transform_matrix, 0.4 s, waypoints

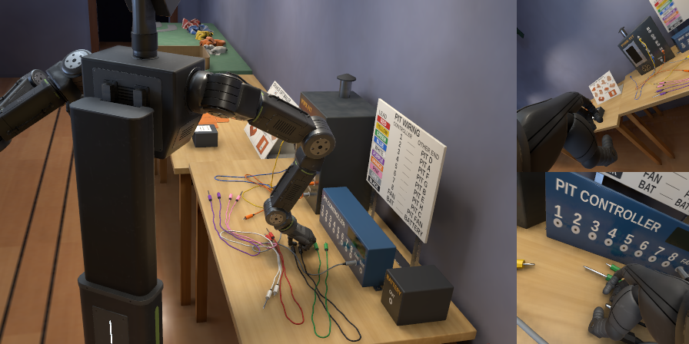R 373 -373 0, 30 11 -95, 34 -94 0, 13, tips 14 22 91, 14 58 91, 6 37 62, -9 34 56, -18 33 50. L 300 400 345, 31 -14 -94, -85 40 -34, 13, tips 14 -21 90, 14 -57 92, 5 -36 62, -8 -34 55, -18 -33 50. Base. Camera -1174 -758 994, 86 30 -42, 36 -93 5
right matrix: 0.892 0.338 0.300 0.373 0.320 -0.941 0.110 -0.373 0.320 -0.002 -0.947 0.000; gripper: 0.013; thumb: 0.014 0.022 0.091; index: 0.014 0.058 0.091; middle: 0.006 0.037 0.062; ring: -0.009 0.034 0.056; little: -0.018 0.033 0.050
left matrix: -0.422 -0.854 0.306 0.300 -0.907 0.397 -0.141 0.400 -0.001 -0.337 -0.942 0.345; gripper: 0.013; thumb: 0.014 -0.021 0.090; index: 0.014 -0.057 0.092; middle: 0.005 -0.036 0.062; ring: -0.008 -0.034 0.055; little: -0.018 -0.033 0.050
base: 0.000 0.000 0.000

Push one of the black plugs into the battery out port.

right matrix: 0.854 0.338 0.396 0.348 0.306 -0.941 0.144 -0.381 0.421 -0.002 -0.907 -0.001; index: 0.014 0.057 0.091; little: -0.018 0.033 0.049
left matrix: -0.422 -0.854 0.305 0.301 -0.907 0.397 -0.142 0.400 0.000 -0.337 -0.942 0.345; thumb: 0.014 -0.022 0.090; little: -0.017 -0.033 0.050
